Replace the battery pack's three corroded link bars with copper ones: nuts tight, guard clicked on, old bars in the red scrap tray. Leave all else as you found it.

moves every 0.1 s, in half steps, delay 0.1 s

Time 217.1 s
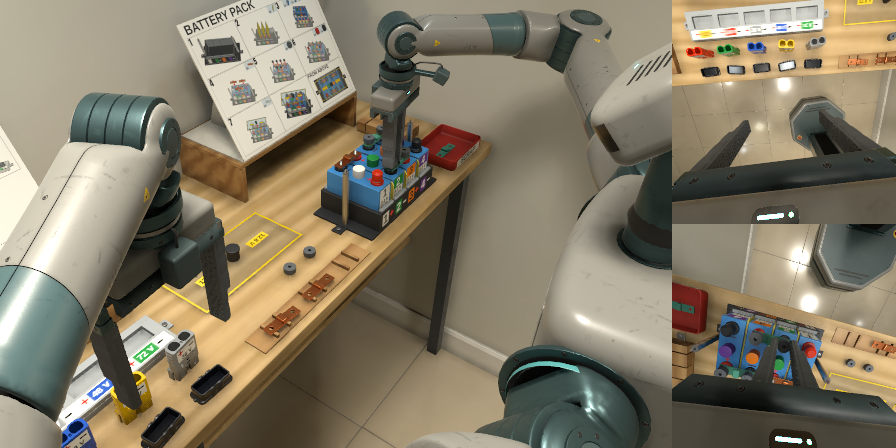C538 R528669517500600500461501408023e613608526 L457630358500600500553500585128e452584276

R500498497499358501500e497504500
R500498497500358500500
R500498497500358500500
R500498497499358499500
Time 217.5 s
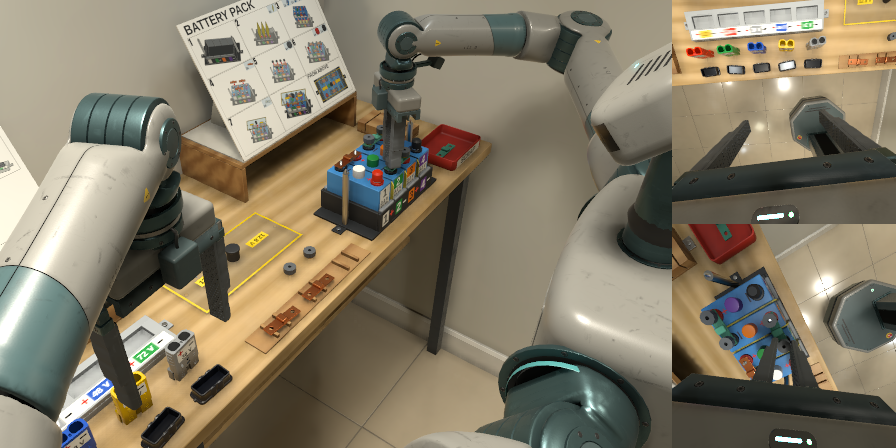C538 R528669517500600501540501408023e613608526 L457630358500600500553500585128e452584276

R500498497497358500500e494500500
R500498497497358500500
R500498497500358500500
R501498499500358500500
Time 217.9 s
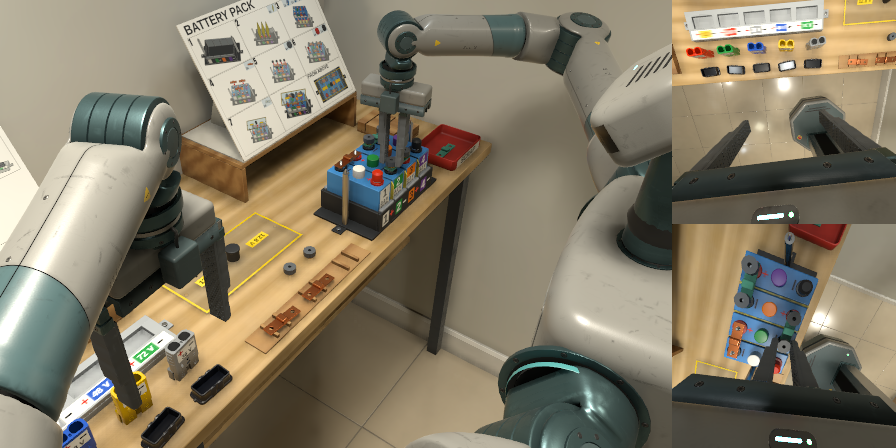C538 R528669517500600500594500467023e613609526 L457630358500600500553500585128e452584276

R501498499500358500500
R503498497500358500500e494500500
R503498497500360500500
R503498497500360500500
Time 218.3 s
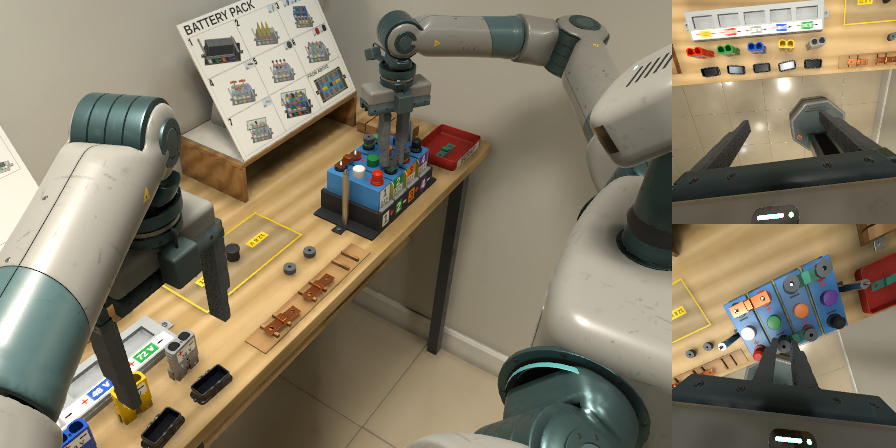C538 R528669517500600500588500547023e613610526 L457630358500600500553500585128e452584276

R503498497500358500500
R503498497500366500500
R503498497499404499500
R503498497499448499500
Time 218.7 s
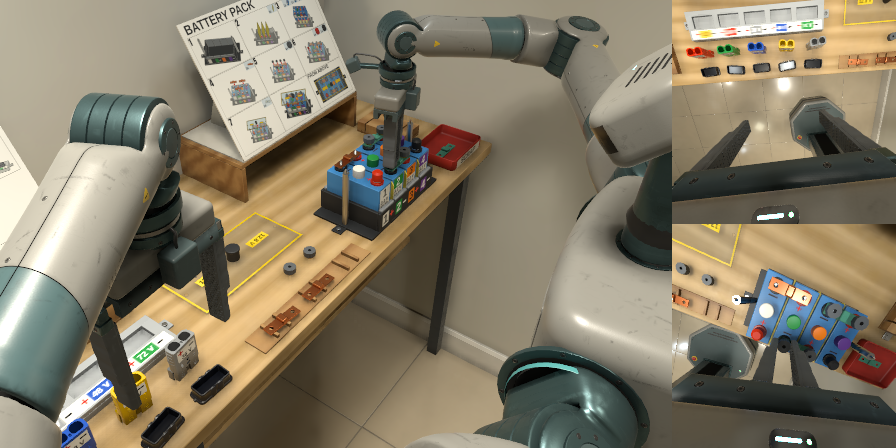C538 R528669517500600500527500596023e613611526 L457630358500600500553500585128e452584276

hold
hold
hold
hold
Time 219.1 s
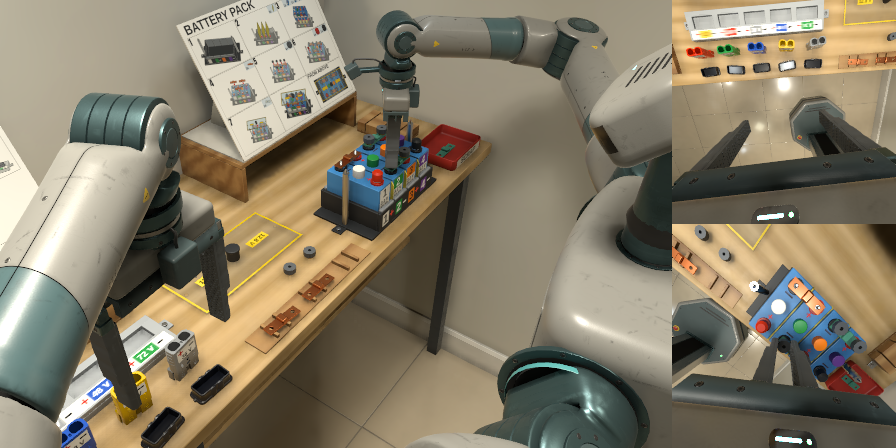C538 R528669517500600500505500600023e612612526 L457630358500600500553500585128e452584276

R503498497500504500510e500494500
R503500497500516500508e497494500
R501500499500552500500
R500498500500594500500
R500498500500624500500
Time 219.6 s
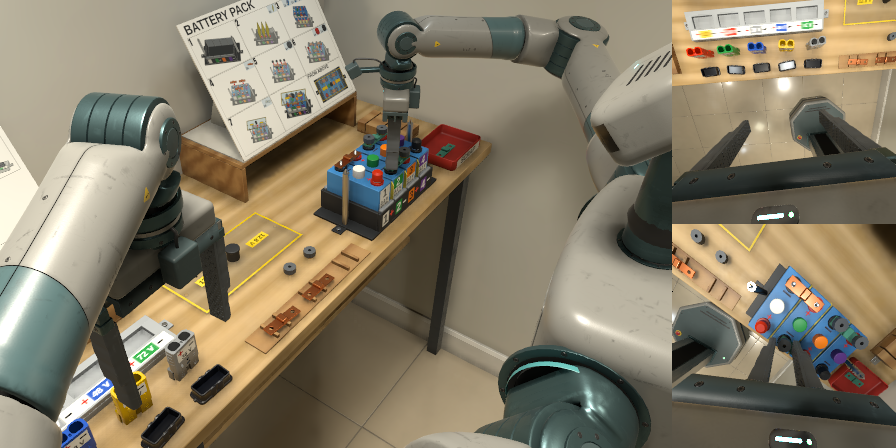C538 R529669517500600500514500599031e613611526 L457630358500600500553500585128e452584276

R501498499500636500500e497496500
R501498499500640500500
R501498499500640500500
R500498497500640500500e499490499
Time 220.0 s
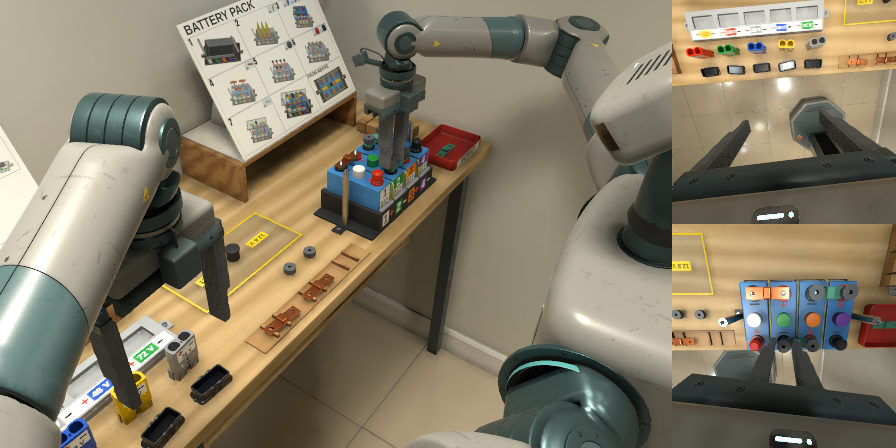C538 R528669517500600500577500563031e613610526 L457630358500600500553500585128e452584276

R500498497500640500500
R501498499500640500500
R501496499501640499500
R501498499501640499500
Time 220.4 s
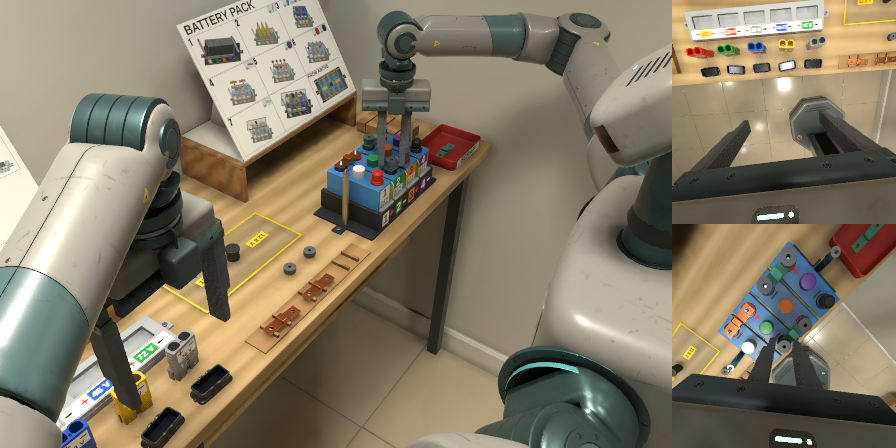C538 R528669517500600500599500487031e613609526 L457630358500600500553500585128e452584276

R501498499501640499500e497492500
R501498499501640501500
R501498499501640501500
R501498499501642501500
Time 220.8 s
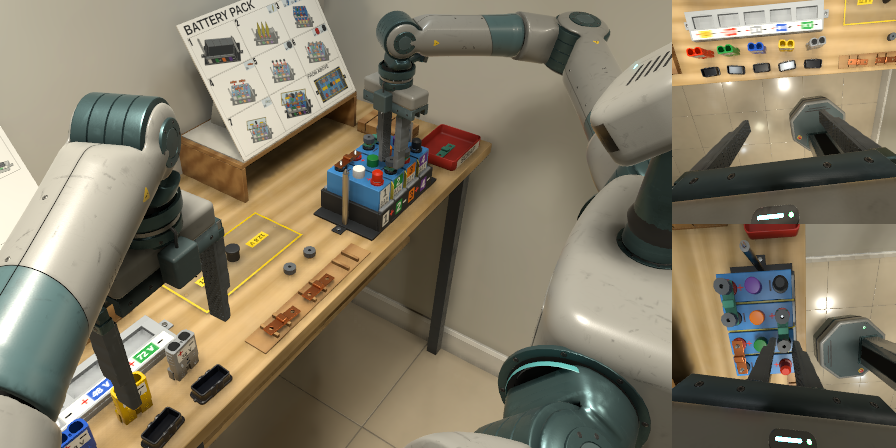C538 R528669517500600500559500419031e613608526 L457630358500600500553500585128e452584276

R501498499500642500500e496492499
R501498499500640500500
R501498499500640500500
R503498497501640499500
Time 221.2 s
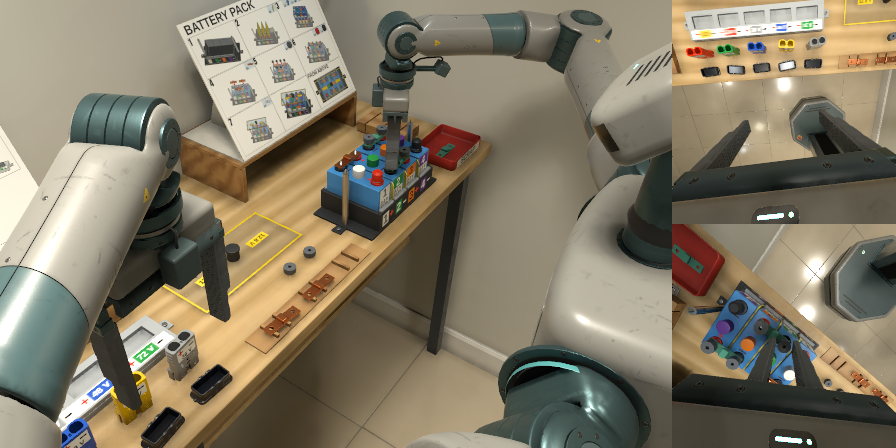C538 R528669517500600500482500402031e613608526 L457630358500600500553500585128e452584276

R503498497501640499500e494494500
R501498499501640499500
R501498499500640500500
R501498499500640500500e496492499
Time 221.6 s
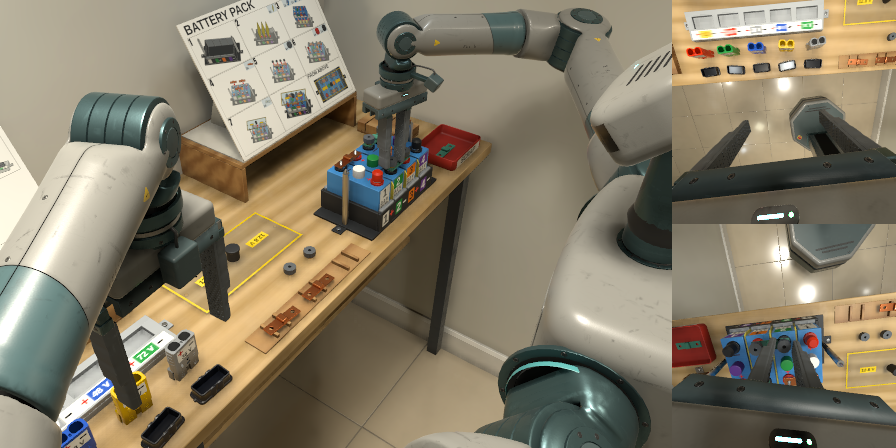C538 R528669517500600500416500446031e613607525 L457630358500600500553500585128e452584276

R501498499500640500500
R501496499501640499500
R500498497501640499500
R500498497501640499500e497494500
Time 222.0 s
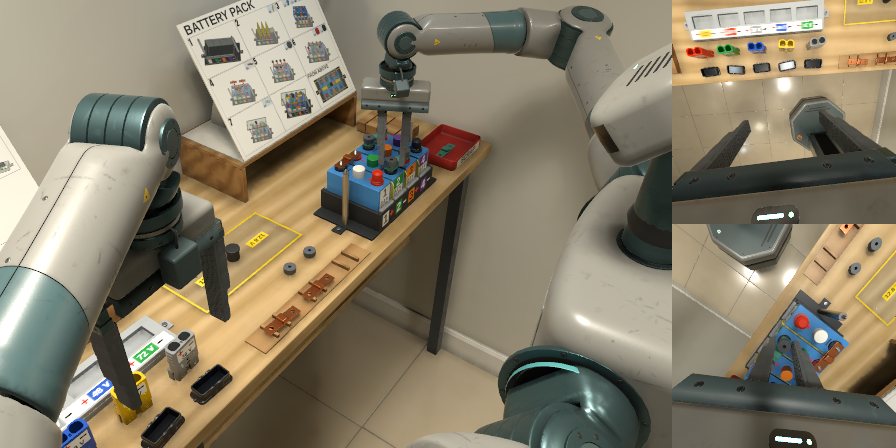C538 R528669517500600500403500524031e613606525 L457630358500600500553500585128e452584276

R501498499500634500500
R501498499500600500500
R501498499500560500469
R501498499500522500500
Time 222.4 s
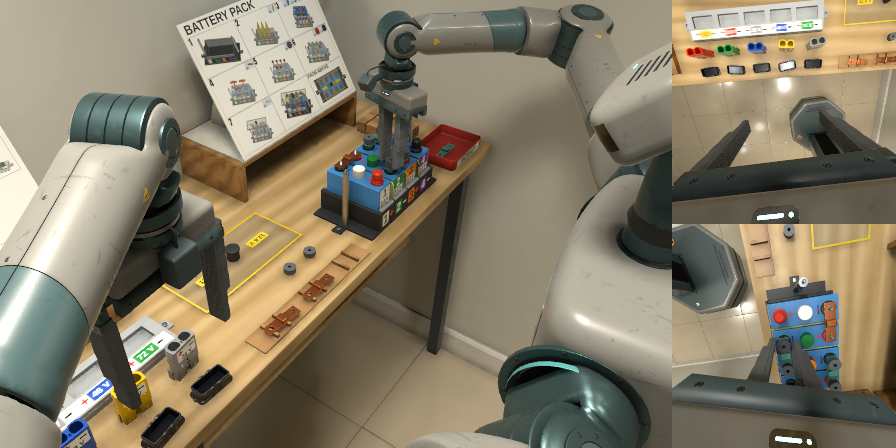C538 R528669517500600500445500584031e613605525 L457630358500600500553500585128e452584276

R501498499500494500500
R501498499500448500500
R501498499500406500500e494498500
R501498499500374500500
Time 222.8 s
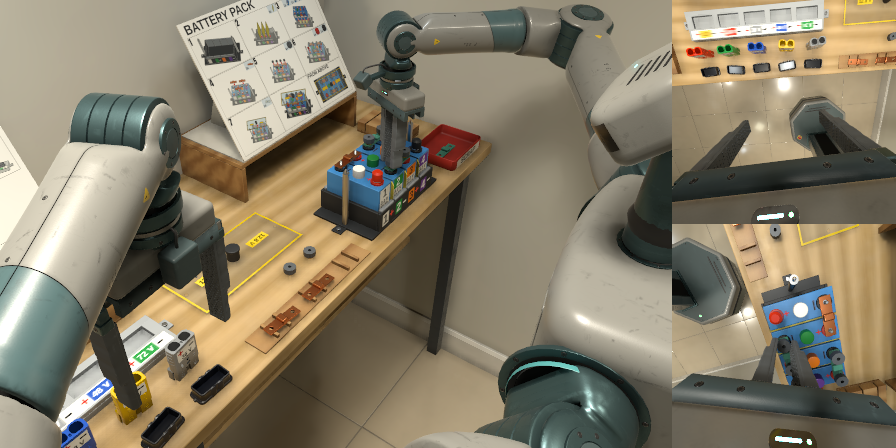C538 R528669517500600499447501585023e613606525 L457630358500600500553500585128e452584276

R501498499501362501500
R501498499499360501500
R501498499499360501500e497502500
R501498499499360501500
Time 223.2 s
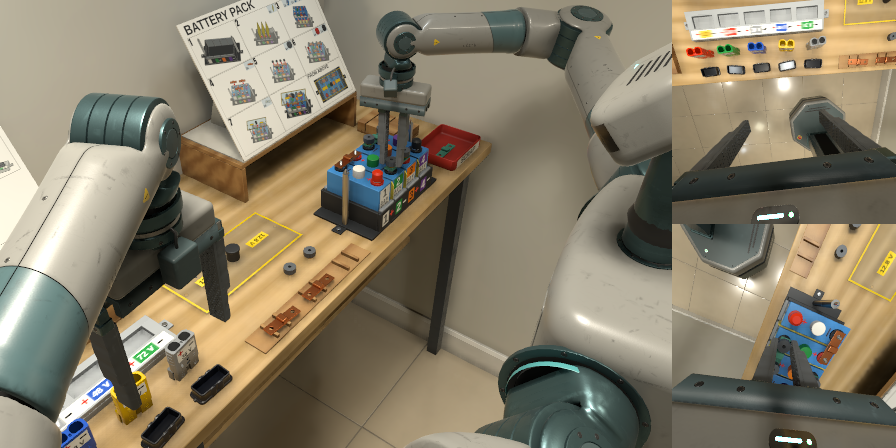C538 R528669517501600500403500526023e613606525 L457630358500600500553500585128e452584276

R501498499500358503500
R501498499500358500500
R501498499499358501500
R501498499499358501500e499506501
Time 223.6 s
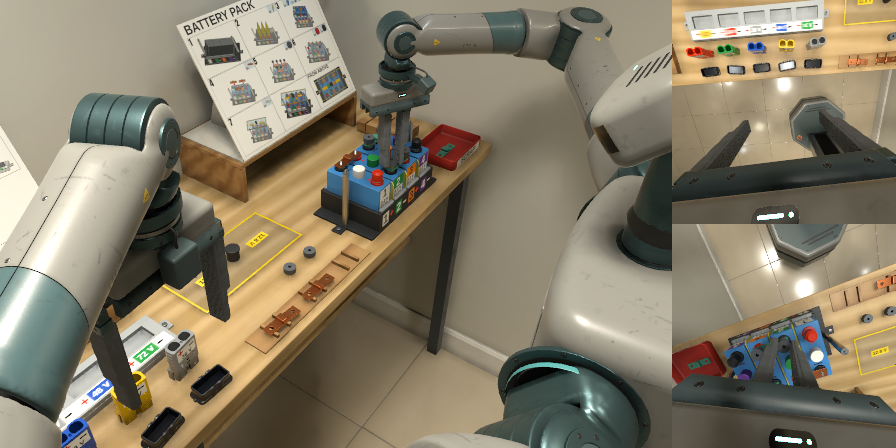C538 R528669517501600500415501447023e613607525 L457630358500600500553500585128e452584276

R501498499499358501500
R501498499499358501500
R501498499499358501500e497502500
R501498499499358501500
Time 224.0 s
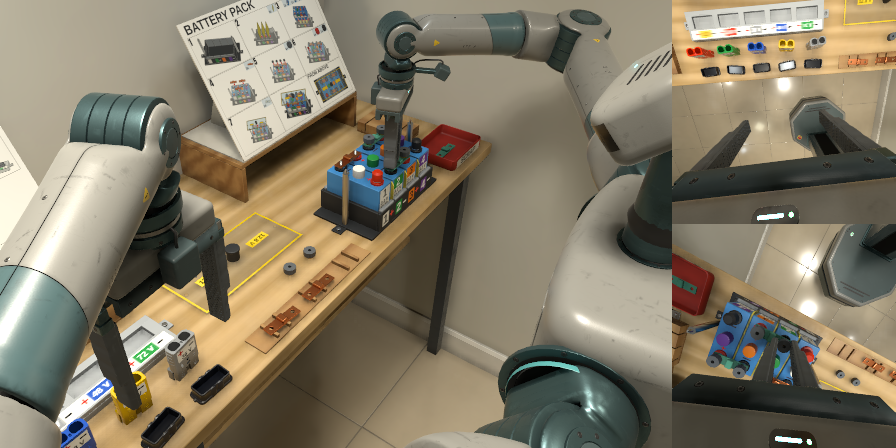C538 R528669517500600500481501402023e613608526 L457630358500600500553500585128e452584276

R501498499499358501500
R501498499499358501500
R501498499499360501500e494502500
R501498499499360499500
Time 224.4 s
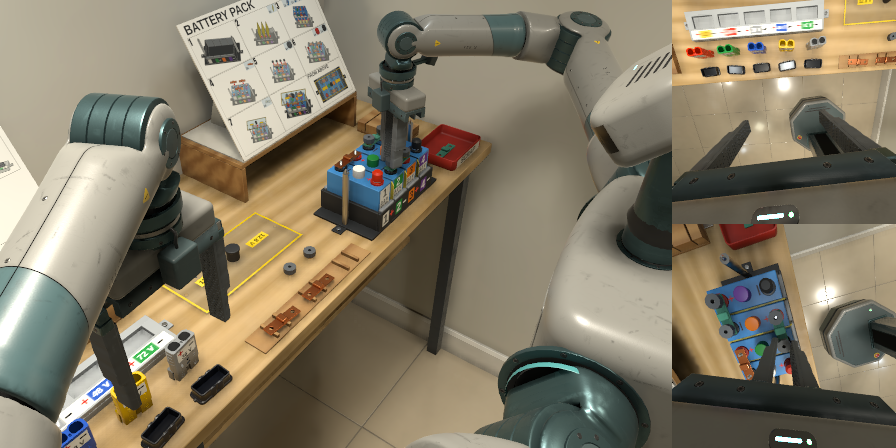C538 R528669517500600501559501419023e613609526 L457630358500600500553500585128e452584276

R501498499499358499500
R501498499499358499500
R501498499500358500500e496506501
R501498499500358500500
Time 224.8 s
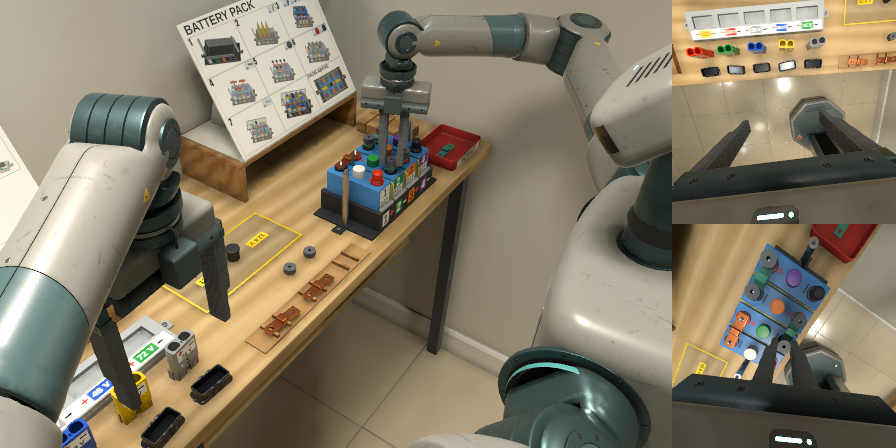C538 R528669517500600500599500487023e613610526 L457630358500600500553500585128e452584276

R501498499500358500500
R501498499500358500500e494502500
R501498499500358500500
R501498499500358500500
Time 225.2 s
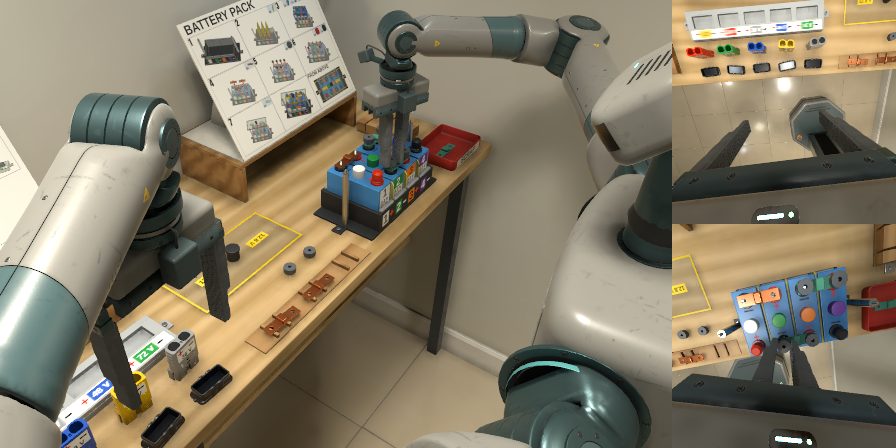C538 R528669517500600500577500564023e613611526 L457630358500600500553500585128e452584276

R501498499500366500500
R501498499500404500500
R501498499500448500500
hold
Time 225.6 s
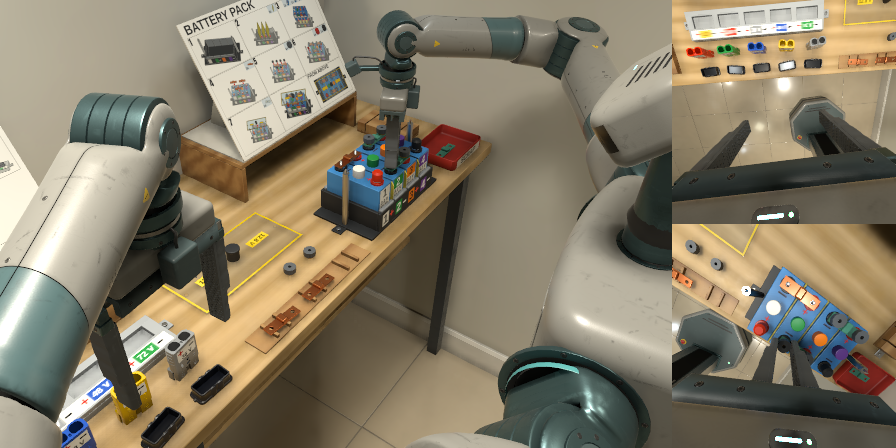C538 R528669517500600500512500599023e613612526 L457630358500600500553500585128e452584276

hold
hold
hold
R501498499500504500510e497494500
R501500499500516500508e497494500
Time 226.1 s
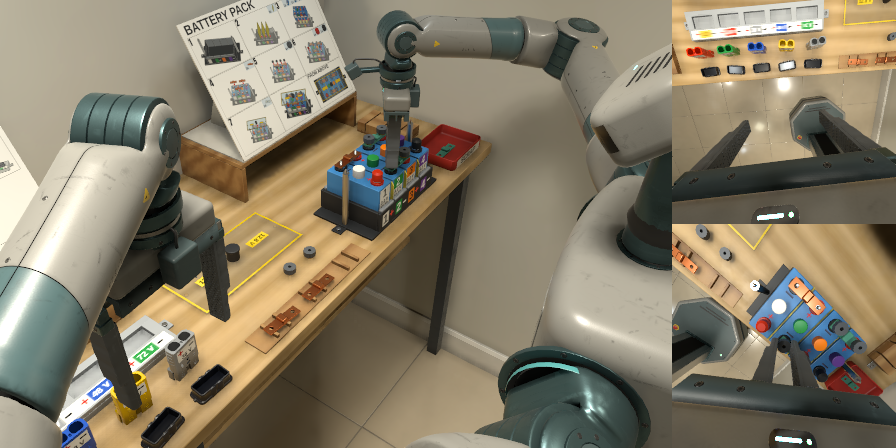C538 R528669517500600500504500600023e613612526 L457630358500600500553500585128e452584276

R501500499500554500500
R501500499500594500500
R501498499500624500500
R501498499500636500500e496492499
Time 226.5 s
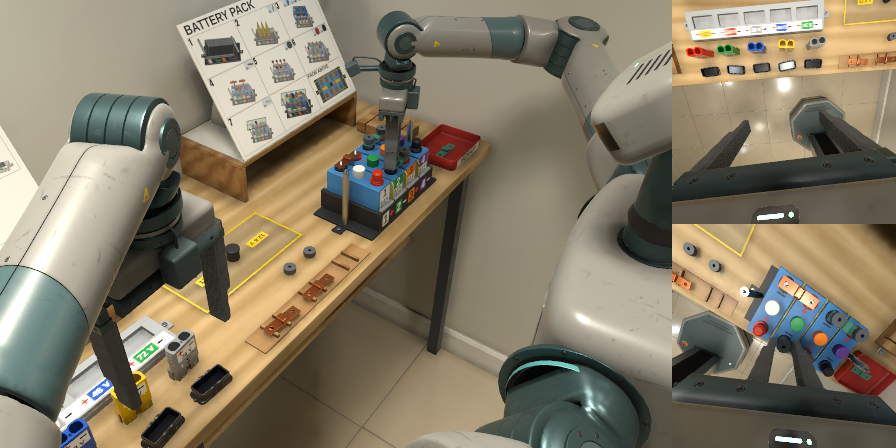C538 R528669517500600500529500596031e613611526 L457630358500600500553500585128e452584276

R501498499500640500500
R501498499500640500500
R501498499500640500500
R501498499500640500500e497496500
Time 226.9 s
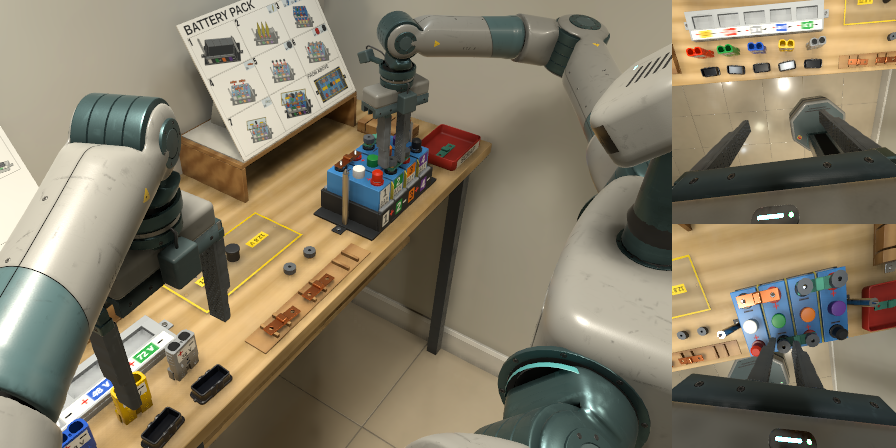C538 R528669517500600500588500547031e613610526 L457630358500600500553500585128e452584276

R501498499501640499500
R501496499501642499500
R501498499501642499500e497494500
R501498499501640501500
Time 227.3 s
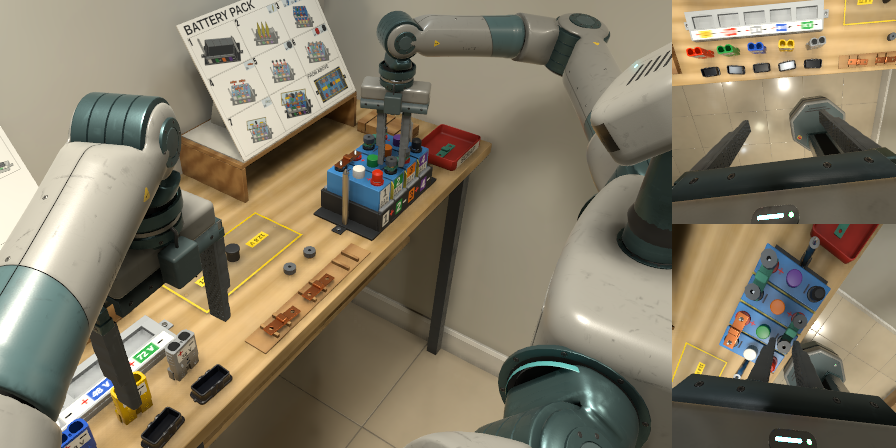C538 R528669517500600500595500468031e613610526 L457630358500600500553500585128e452584276

R501498499501640501500
R503498497500640500500e499490499
R501498499500640500500
R500498497500640500500
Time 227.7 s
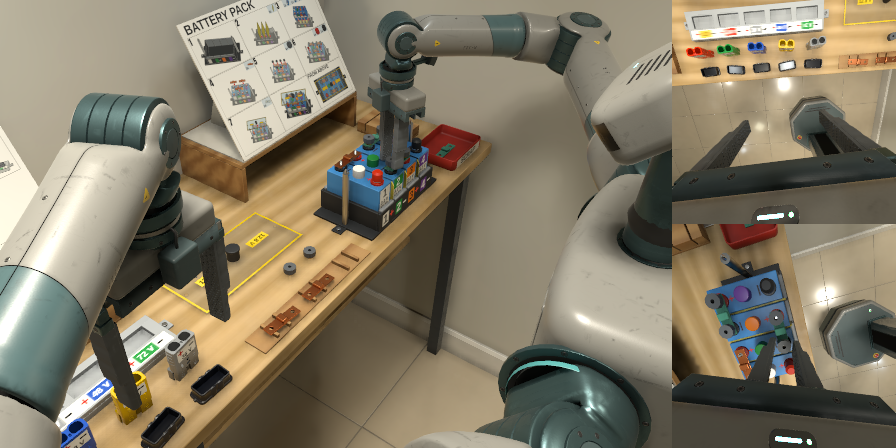C538 R528669517500600500541500409031e613609526 L457630358500600500553500585128e452584276

R500498497501640499500
R501498499501642499500
R501498499501642499500e497494500
R501498499501642501500
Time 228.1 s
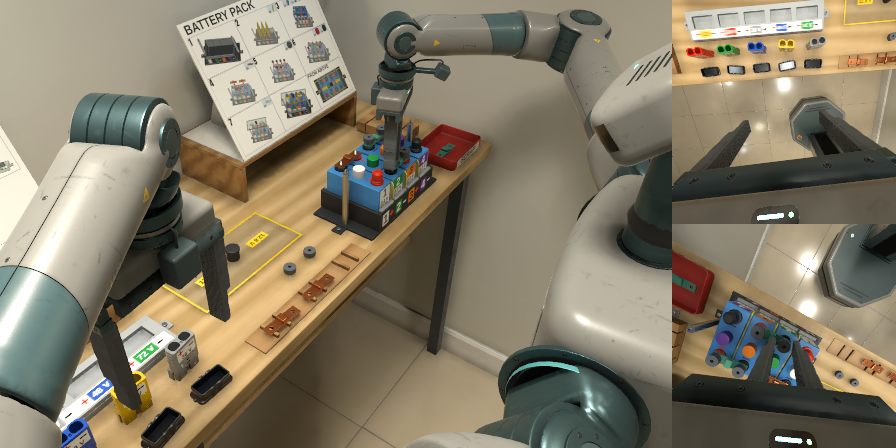C538 R528669517500600500462500407031e613608526 L457630358500600500553500585128e452584276

R501498499501640501500
R503498497500640500500e496492499
R501498499501640499500
R501496499501640499500
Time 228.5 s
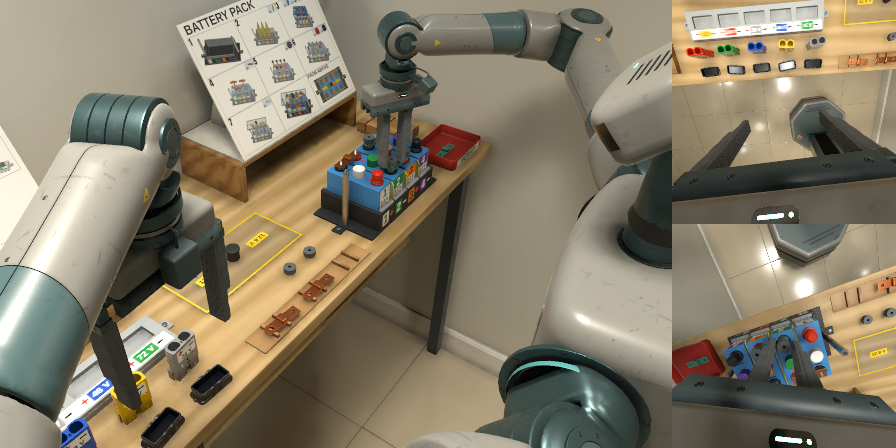C538 R528669517500600500407500464031e613607525 L457630358500600500553500585128e452584276

R501498499501640499500
R501498499500640500500e496490499
R501498499500640500500
R501498499500634500500
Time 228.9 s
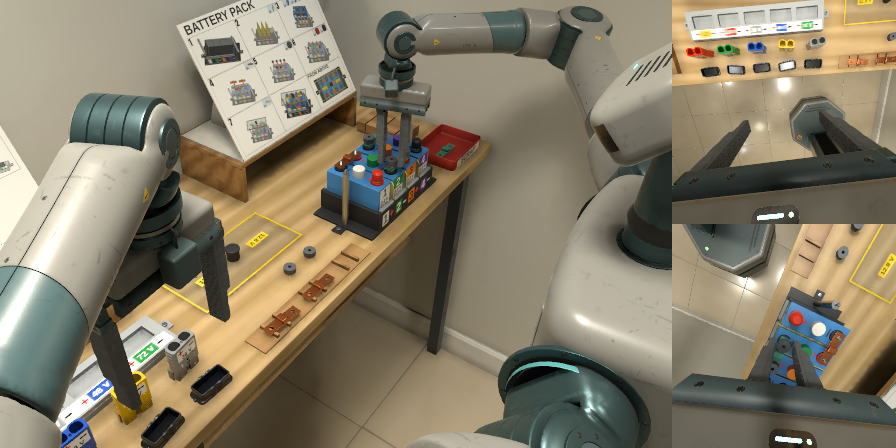C538 R528669517500600500410500543031e613606525 L457630358500600500553500585128e452584276

R501498499500600500500
R501498499500560500469
R501498499500522500500
R501498499500494500500
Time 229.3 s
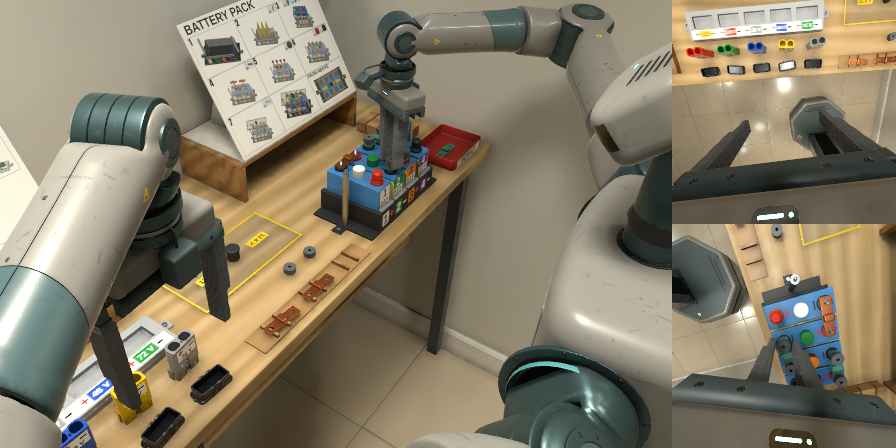C538 R528669517500600500452500588029e613605525 L457630358500600500553500585128e452584276

R501498499500448500500
R501498499500406500500
R501498499500374500500e494500500
R501498499500362500500
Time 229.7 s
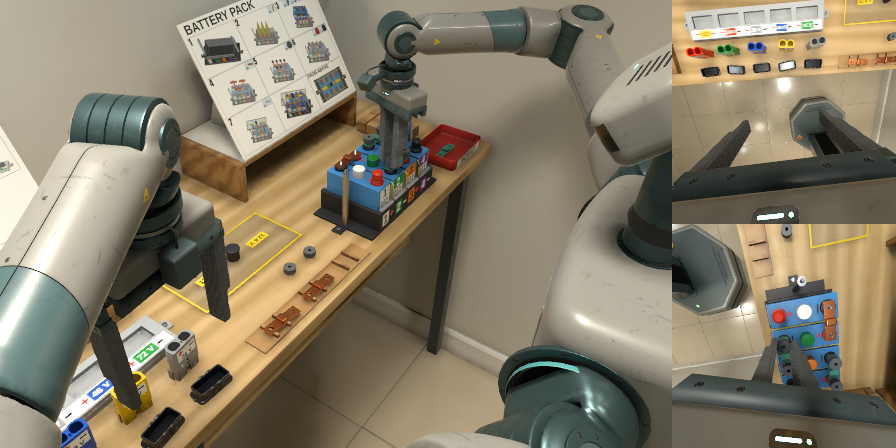C538 R528669517500600500435500576024e613606525 L457630358500600500553500585128e452584276

R501498499500360500500
R501498499500360500500
R501498499499360501500e496506501
R501498499499358501500
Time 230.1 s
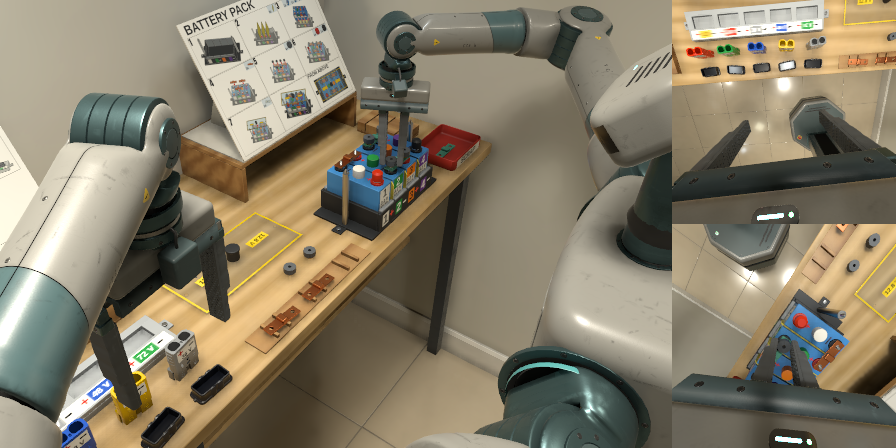C538 R528669517500600500400500507024e613606525 L457630358500600500553500585128e452584276

R501498499499358501500
R501498499500358500500e499506501
R501498499499358501500
R501498499499358501500
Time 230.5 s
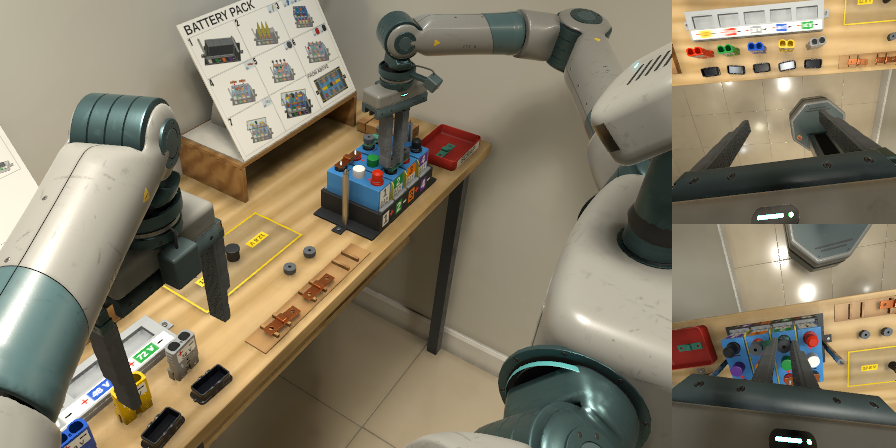C538 R528669517500600501427500432024e613607526 L457630358500600500553500585128e452584276

R501498499499358501500e497502500
R501496499497358500500
R501496499499358499500
R501496499499358499500
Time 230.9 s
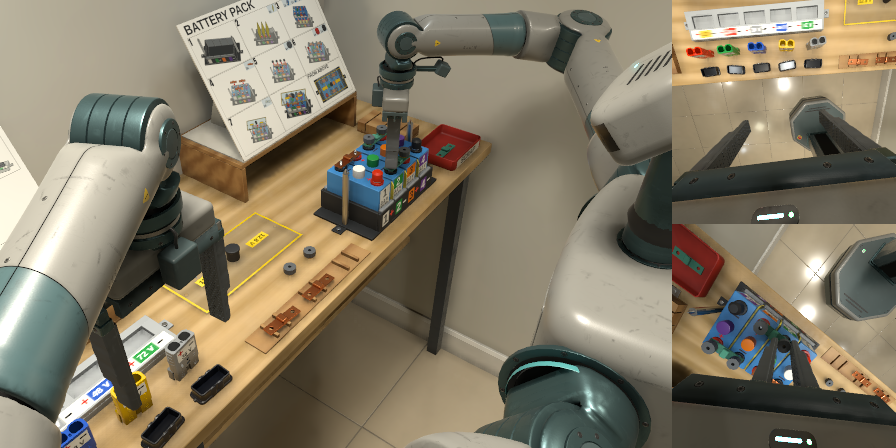C538 R528669517500600501500501400024e613608526 L457630358500600500553500585128e452584276

R501496499499358501500e494502500
R501496499497360500500
R501496499499360499500
R501496499499358499500
